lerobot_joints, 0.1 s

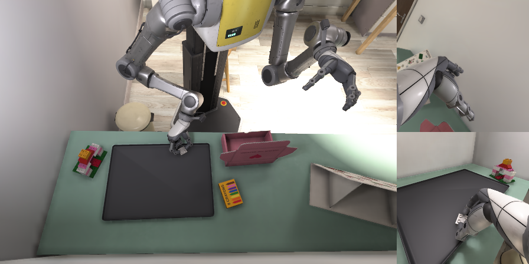R joints -26 31 -34 128 -36 -89 136, 334 -367 15, 50 1 -86, 3 -100 1, 13, tips 16 31 122, 18 71 124, 7 49 68, -11 46 60. L joints 20 -7 2 144 -162 82 -113, 525 15 440, 47 -86 -20, -88 -46 -10, 104, tips 9 10 133, 25 -112 135, 6 -113 135, -11 -113 131. Torso joints 778. Base. Camera 677 -520 943, -38 25 -89, 47 88 5
{"right_j1.pos": -26.4, "right_j2.pos": 31.5, "right_j3.pos": -33.7, "right_j4.pos": 127.7, "right_j5.pos": -36.4, "right_j6.pos": -89.4, "right_j7.pos": 136.1, "right_grip.pos": 13, "right_thumb_x.pos": 16.4, "right_thumb_y.pos": 30.6, "right_thumb_z.pos": 122.4, "right_index_x.pos": 17.6, "right_index_y.pos": 71.1, "right_index_z.pos": 124.0, "right_middle_x.pos": 6.8, "right_middle_y.pos": 48.6, "right_middle_z.pos": 67.7, "right_ring_x.pos": -10.9, "right_ring_y.pos": 46.2, "right_ring_z.pos": 60.0, "left_j1.pos": 20.1, "left_j2.pos": -6.8, "left_j3.pos": 2.3, "left_j4.pos": 143.9, "left_j5.pos": -162.1, "left_j6.pos": 81.5, "left_j7.pos": -112.6, "left_grip.pos": 100, "left_thumb_x.pos": 8.8, "left_thumb_y.pos": 9.9, "left_thumb_z.pos": 133.1, "left_index_x.pos": 24.9, "left_index_y.pos": -112.5, "left_index_z.pos": 134.8, "left_middle_x.pos": 6.5, "left_middle_y.pos": -112.5, "left_middle_z.pos": 135.3, "left_ring_x.pos": -11.4, "left_ring_y.pos": -113.3, "left_ring_z.pos": 131.3, "t1.pos": 778.3, "forward.pos": 0.0, "left.pos": 0.0, "turn_left.pos": 0.0}

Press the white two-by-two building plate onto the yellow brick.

{"right_j1.pos": -26.7, "right_j2.pos": 31.4, "right_j3.pos": -32.3, "right_j4.pos": 130.3, "right_j5.pos": -36.1, "right_j6.pos": -91.7, "right_j7.pos": 134.8, "right_grip.pos": 0, "right_thumb_x.pos": 17.3, "right_thumb_y.pos": 45.5, "right_thumb_z.pos": 117.5, "right_index_x.pos": 19.7, "right_index_y.pos": 56.1, "right_index_z.pos": 117.7, "right_middle_x.pos": 6.8, "right_middle_y.pos": 48.9, "right_middle_z.pos": 67.8, "right_ring_x.pos": -10.9, "right_ring_y.pos": 46.3, "right_ring_z.pos": 59.9, "left_j1.pos": 20.1, "left_j2.pos": -6.8, "left_j3.pos": 2.3, "left_j4.pos": 143.9, "left_j5.pos": -162.1, "left_j6.pos": 81.5, "left_j7.pos": -112.6, "left_grip.pos": 100, "left_thumb_x.pos": 8.8, "left_thumb_y.pos": 9.9, "left_thumb_z.pos": 133.1, "left_index_x.pos": 24.9, "left_index_y.pos": -112.5, "left_index_z.pos": 134.8, "left_middle_x.pos": 6.5, "left_middle_y.pos": -112.5, "left_middle_z.pos": 135.3, "left_ring_x.pos": -11.4, "left_ring_y.pos": -113.3, "left_ring_z.pos": 131.3, "t1.pos": 778.4, "forward.pos": 0.1, "left.pos": -0.2, "turn_left.pos": 0.0}
